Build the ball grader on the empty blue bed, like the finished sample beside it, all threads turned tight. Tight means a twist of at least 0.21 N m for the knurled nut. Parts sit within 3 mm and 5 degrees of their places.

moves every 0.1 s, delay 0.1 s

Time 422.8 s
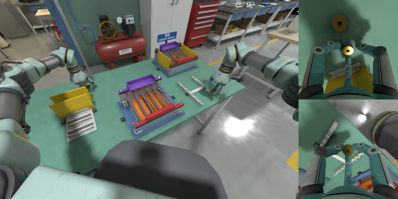C548 R595617369500600500422500437022t500481646i517509645m484509645e605548299 L393630386500600499588500548043t500529647i526485647m475486647e390556317

Lt500491500i493504500m507504500
Lt500497499i497502499m503502499
Lt500490496i487508495m513508495
Lt500495500i496502500m504503500
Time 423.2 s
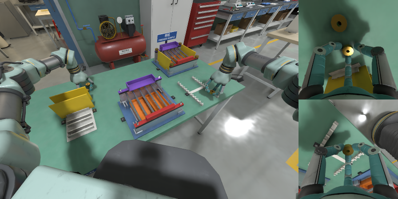C548 R595617369500600500422500437022t500481646i517509645m484509645e605548299 L393630386500600499588500548033t500524646i522487646m479488646e390556317

Lt500498501m502501501
Lt500499499i496502498m504502498
Lt500490494i484510490m516509490
Lt500481490i475515483m525514483
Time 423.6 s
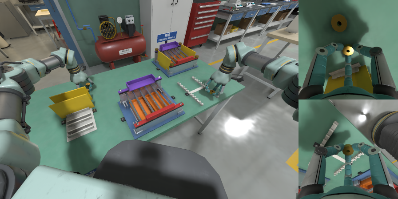C548 R595617369500600500422500437022t500481646i517509645m484509645e605548300 L393630386500600499588500548025t500521645i518490645m483491645e390556317

Lt500481490
hold
Li477513486m522512486
hold
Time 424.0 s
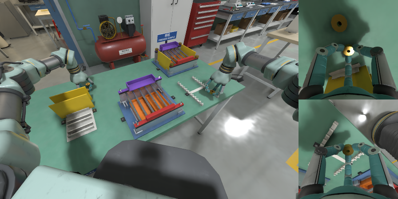C548 R595617369500600500422500437022t500481646i517509645m484509645e605548299 L393630386500600499588500548022t500520645i517491644m485491644e390556316

Rm523483484
hold
R499497497500498500500 L501496498
R489491492500489500500 L502484497
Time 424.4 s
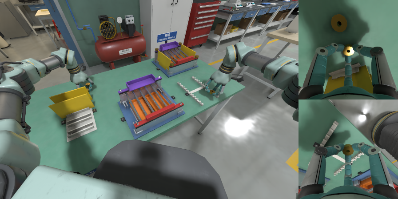C548 R595617369500600500422500437022t500480646i517509645m484509645e605548299 L393630386500600499588500548022t500520645i516490644m485491644e390556316

R477482486500476500500 L505469495500499500500
R460471477500458500500 L512448490500496500500
R447464470500444500500 L520434483500494500500
R438463465500435500500 L529425476500491500500
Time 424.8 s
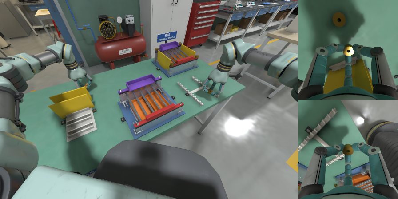C548 R584610364500600500453500412022t500481646i517509645m484509645e608542297 L396616384500600500586500551022t500520645i516490644m485491644e386549313

R435467463500432501500 L536427470500489501500i478514486m522513486
R434473463500430501500 L547444462500485501500
R433480464499430501500 L557464455500482500500
R434486464499431500500 L564483449500479500500
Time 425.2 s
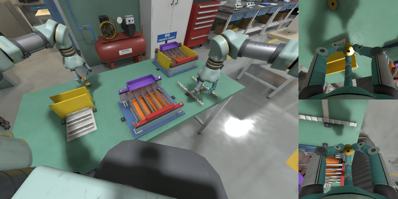C548 R562600352500600500530500405022t500481646i517509645m484509645e606533297 L410597373500600500577500563022t500520645i517491644m484491644e381540308

R438493466500435500500 L568494445499478500500
R452502473500449500500 L569500444499478500500
R468510481500465501500 L571502443499478499500
R484510489499481501500 L572502443500477499500
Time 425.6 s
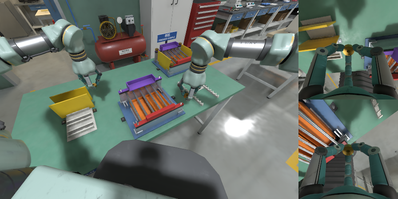C548 R545600343501600500581500441022t500480646i517509645m484509645e600530300 L433596355499600500559500581022t500520645i517491644m484491644e381541308

R494506495 L572502443500477499500
L572502443499477499500
L571503443499478499500i478515485
L571503443499478499500
